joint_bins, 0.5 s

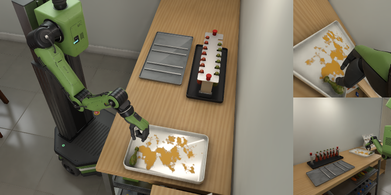R joints 34 3 96 -91 -29, 632 -203 90, 10 -34 -94, 93 36 -3, 13, tips 15 27 124, 15 67 125, 6 43 74, -10 40 67. Torso joints 699. Base. Camera 1097 -797 1200, -39 55 -74, 82 57 -1

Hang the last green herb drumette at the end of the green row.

114 131 125 149 130 35 128 128 128 128 128 128 128 128 128 128 128 128 128 128 128 128
